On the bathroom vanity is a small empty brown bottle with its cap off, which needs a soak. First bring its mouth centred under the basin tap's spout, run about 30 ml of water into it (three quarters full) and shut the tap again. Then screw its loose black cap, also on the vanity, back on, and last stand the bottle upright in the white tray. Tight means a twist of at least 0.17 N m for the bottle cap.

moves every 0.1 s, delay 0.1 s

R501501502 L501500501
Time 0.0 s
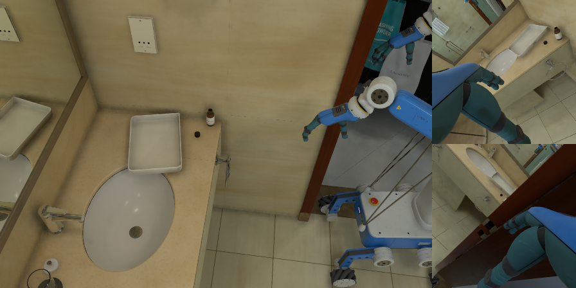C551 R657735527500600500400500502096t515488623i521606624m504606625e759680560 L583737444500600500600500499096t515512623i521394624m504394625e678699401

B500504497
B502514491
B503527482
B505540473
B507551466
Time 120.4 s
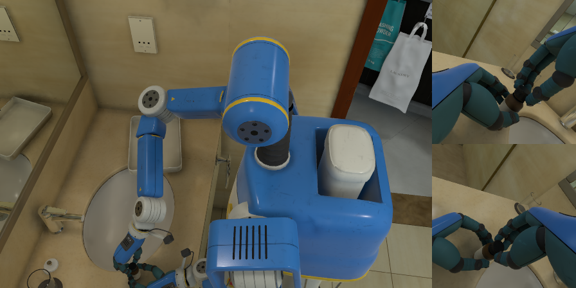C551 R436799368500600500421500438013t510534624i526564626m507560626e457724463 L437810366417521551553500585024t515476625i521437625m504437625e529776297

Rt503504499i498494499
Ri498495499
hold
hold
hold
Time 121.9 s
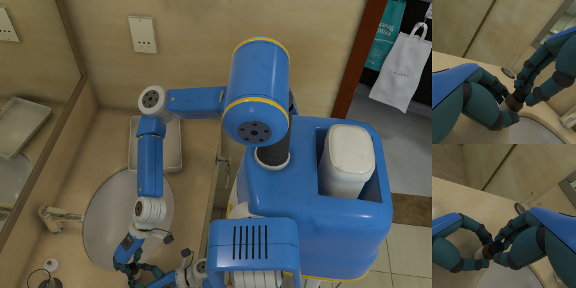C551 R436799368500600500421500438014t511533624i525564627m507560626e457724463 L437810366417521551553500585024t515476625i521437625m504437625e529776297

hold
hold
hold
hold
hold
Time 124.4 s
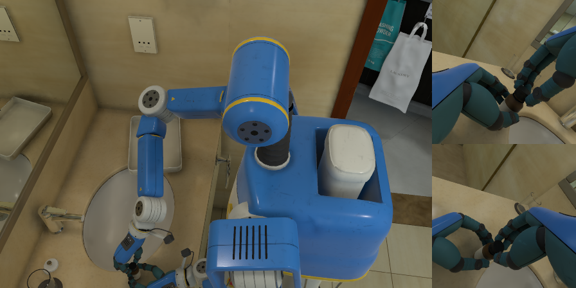C551 R436799369500600500421500438014t511533624i525564627m507560626e457724464 L437810366417521551553500585024t515476625i521437625m504437625e529776297

Rt502506498i499494498
Rt502507498
Ri499493498
Rt502509498i498492498m499495498
Rt503511497i498491498m499494498
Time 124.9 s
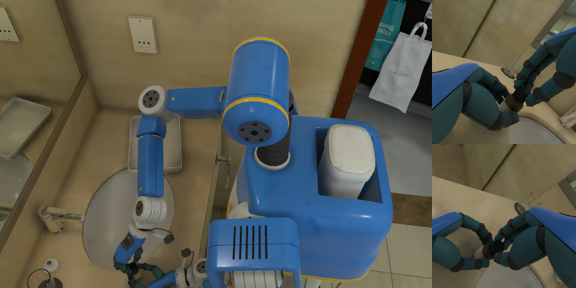C551 R436799369500600500421500438013t511534624i526564626m507560626e457724464 L437810366417521551553500585024t515476625i521437625m504437625e529776297

Rt503511497
Rm500495498
Rt503510497m500496498
Rt503508498i498492498
Rt502507498m500497499
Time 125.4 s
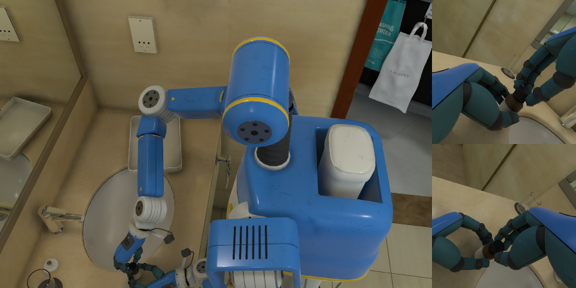C551 R436799369500600500421500438012t510535624i526564627m506559626e457724464 L437810366417521551553500585024t515476625i521437625m504437625e529776297

R500499500
R500499499i498493498
hold
R500499500
hold
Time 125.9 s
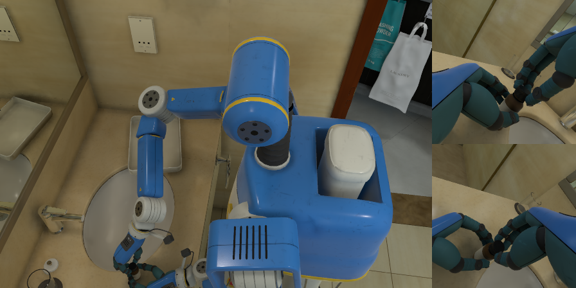C551 R436799368500600500421500438013t510534624i526564627m506559626e457724463 L437810366417521551553500585024t515476625i521437625m504437625e529776297

hold
hold
hold
Rt513506501i496493499m498494500
Rt514508501i496494500m498492499
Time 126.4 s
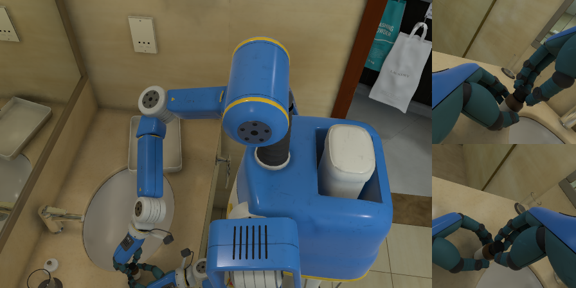C551 R436799368500600500421500438013t510534624i525564626m506559626e457724463 L437810366417521551552500585024t515476625i521437625m504437625e529776297

Rt515507501
Rt516514498m499494499
Rt516520494i498492499
Rt515516495
Rt514509496
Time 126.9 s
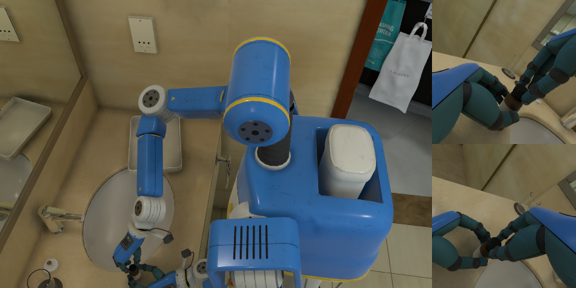C551 R436799369500600500421500438007t522537626i522567629m503551625e457723464 L437810365417521551552500585024t516475624i521436625m504437626e529776296

hold
hold
Rt494502499
Rt488503498i499494499
Rt484502497i498494499
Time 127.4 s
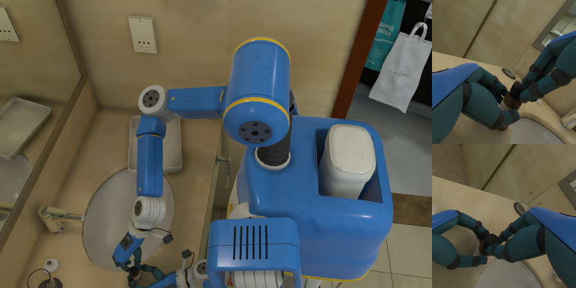C551 R436799369500600500421500439006t525536626i521563628m503550625e457723464 L438810365417521551552500585023t517475624i521435625m504437626e529776296

Rt487503496
Rt495504497
Rt506501501i499496499
Rt510499502i499495499
Rt509499502i499495499
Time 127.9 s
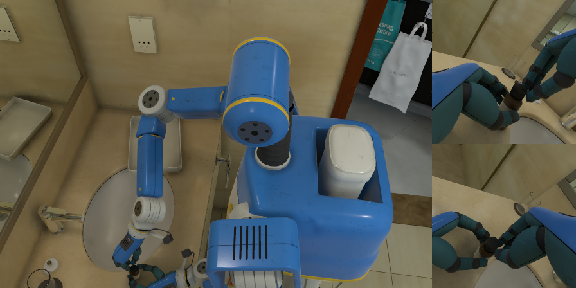C551 R436799369500600500421500439000t515539623i518559628m503550625e457724463 L438810365417521551552500585024t517475624i521436625m504436626e529776296

Rt510499502i499495499
Rt510499502i499495499
Rt509500502i499495499
R503500499t508500501
Rt508500499
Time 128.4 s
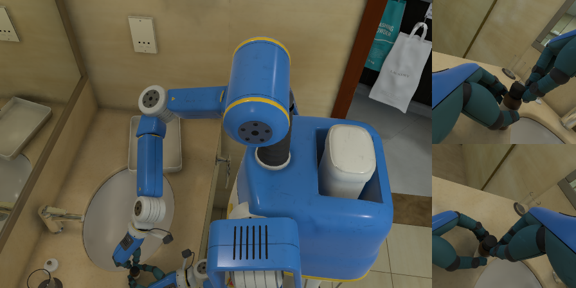C551 R436799369500600500421500439000t521538626i517553626m503550625e457723464 L438810365417521551552500585023t517475624i521436625m504436626e530776296

Rt507494499
Rt506491500
Rt503491499
Rt499494499
Rt497502498i500499500
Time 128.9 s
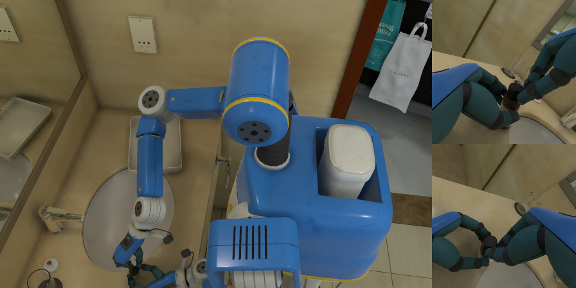C551 R436799368500600500421500439005t527531626i517551625m503550625e457724463 L437810366417521551552500585023t516475624i521436625m504437626e529776297

Rt495507499i500497499
Rt497508500i501496499
Ri501495498
Rt498509500
Rt497510499
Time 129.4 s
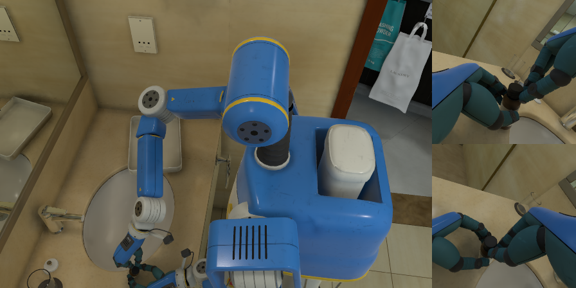C551 R436799368500600500421500439000t523535625i517547624m503550625e457724463 L437810366417521551552500585023t516474624i521436625m504437626e529776297

Rt498510499
Rt500505499
Rt501503499
Rt501502498
hold
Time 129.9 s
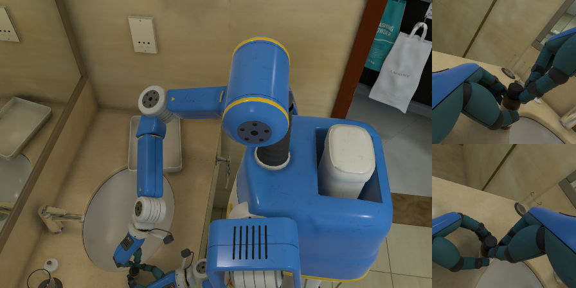C551 R436799368500600500421500438000t522535626i518546624m503550625e457724463 L437810366417521551552500585023t516475624i521436625m504437626e529776297

hold
Rt500504499
hold
hold
hold
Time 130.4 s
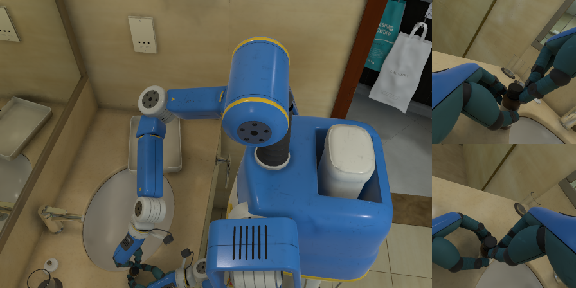C551 R436799368500600500421500438000t522534626i518545623m503550625e457724463 L437810366417521551552500585023t516475624i521436625m504437626e529776297

hold
R500499502t493500499i502507502m503508500
R499499503t493488499i505523502m501521500
R498497504t493483499i505530502m502523500
R498494503500501500500t497485499i503529500m501518500e499494503
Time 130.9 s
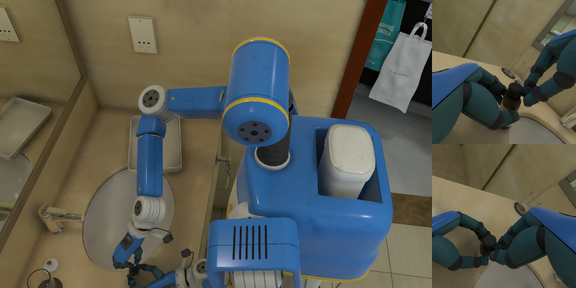C551 R436799369500600500421500438014t517529625i520554626m505563625e457724464 L437810366417521551552500585023t516475624i521436625m504437626e529776297

R499488503500504500500i504520498e498492501
R500483502500508500500i502507500e498493500
R501477500500510500500i501500500e497493498
R502474499500511500500e497494496
R502477498500511500500e496493494
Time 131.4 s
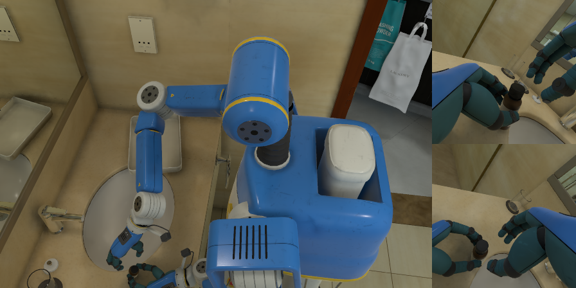C551 R435792370501600500415500448044t515517624i524577625m506576625e456720464 L437810366417521551552500585023t516475624i521436625m504437626e529776297

R502482498500510500500e497496493
R502490499
R501495500
hold
hold
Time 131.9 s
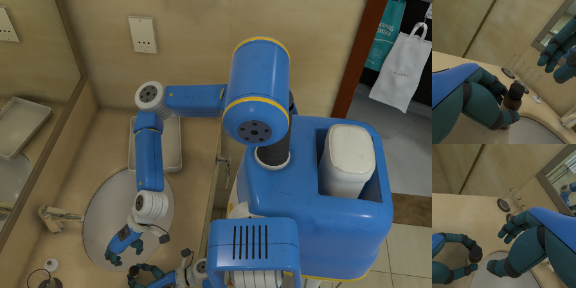C551 R435786369501600499409501458044t515517624i524576625m506576625e455718462 L437810366417521551552500585023t516475624i521436625m504437626e529776297

hold
hold
hold
hold
hold
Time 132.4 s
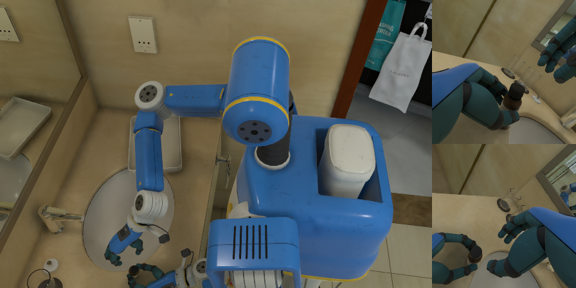C551 R435786369501600500409501458044t515517624i524576625m506576625e455718462 L437810366417521551552500585023t516475624i521436625m504437626e529776297

L501496500497500497500
L501493500494500493500
L500492499492500490500
L501492499490500488500
L501493500490500489500e499500499
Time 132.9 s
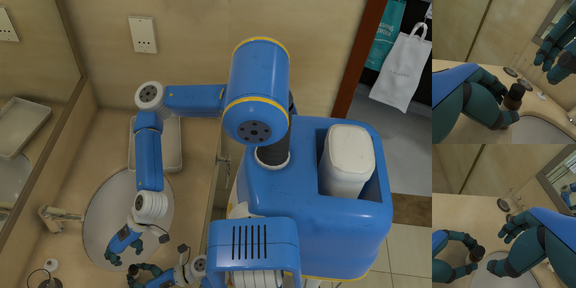C551 R435786369501600500409501458044t515517624i524576625m506576625e455718462 L437809365420534549552502585023t516475624i521436625m504437626e531775296

L500496501491500490500
L500498501493500492500
L501498500495500494500
L501498500497500496500
hold
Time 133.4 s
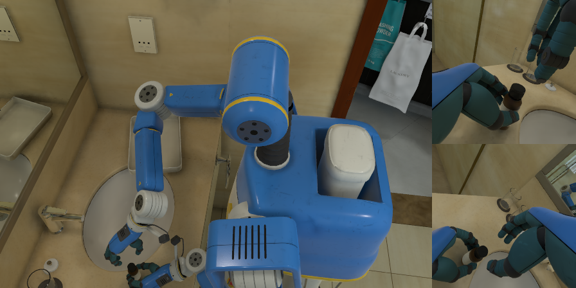C551 R435786369501600500409501458044t515517624i524576625m506576625e455718462 L437808365427552543553505585023t516475624i521436625m504437626e530776297

hold
hold
hold
hold
hold
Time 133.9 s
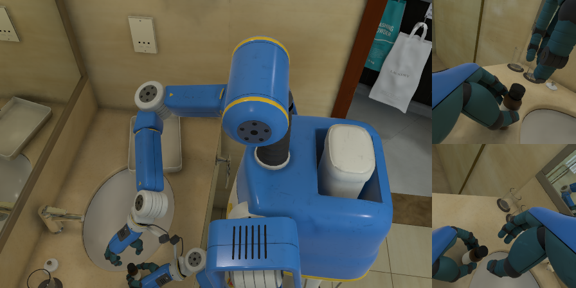C551 R435786369501600500409501458044t515517624i524576625m506576625e455718462 L437808365427553543553505585023t516475624i521436625m504437626e530776297

hold
hold
hold
hold
L501500499502500500500
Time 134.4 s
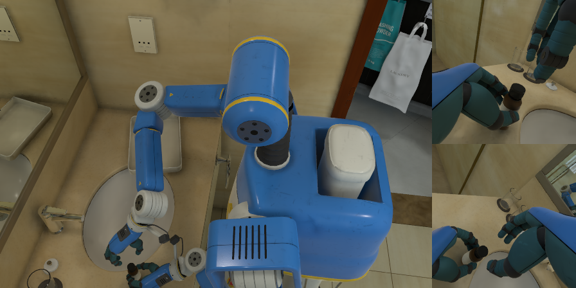C551 R435786369501600500409501458044t515517624i524576625m506576625e455718462 L437808365427553543553505585023t516475624i521436625m504437626e530776297

L501502499503500500500
L501503499
hold
L501500500
hold
